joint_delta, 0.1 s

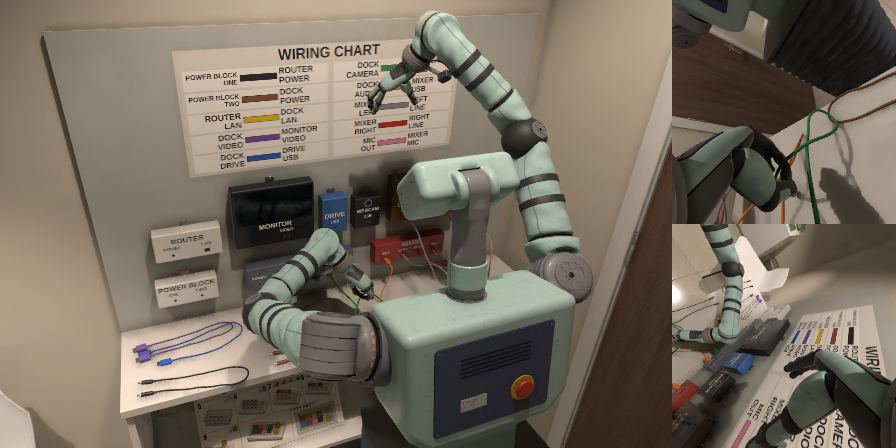R joints 141 44 -68 50 144 -116 -1, 535 -82 606, 44 -29 -85, 27 94 -18, 81, tips 13 -10 103, 18 89 104, 3 90 105. L joints 69 29 -49 77 126 -94 -66, 507 -11 78, 23 -26 -94, 76 65 1, 0, tips 14 -35 91, 16 -42 92, 5 -37 57. Torso joints 205. Base. Camera -505 451 921, 82 -31 -48, -35 -94 1

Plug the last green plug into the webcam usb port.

Rt500500500i500500500 L511528507531516498536500t502492496i502508495m500500498 B500500500
